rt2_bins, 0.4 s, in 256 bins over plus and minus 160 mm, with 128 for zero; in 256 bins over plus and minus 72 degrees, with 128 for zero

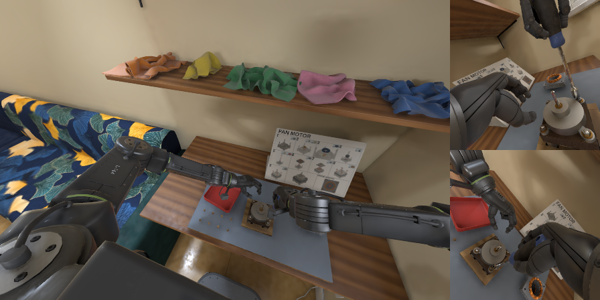R 407 -70 250, -2 1 -100, 97 25 -2, 22, tips 13 21 104, 21 54 105, 5 56 105, -8 36 47, -18 35 43. L 479 13 151, -1 -51 -86, -53 73 -43, 26, tips 12 -20 104, 20 -59 106, 5 -58 105, -8 -34 55, -18 -33 50. Base. Camera 131 27 753, 66 23 -71, 33 -94 0

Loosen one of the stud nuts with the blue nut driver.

0 128 129 123 129 129 132 234 128 128 128 128 128 128 128 128 128 128 128 128 128 128 128 128 128 128 128 128 128 173 128 128 128 128 128 128 128 128 128 128 128 128 128 128 128 128 128 128
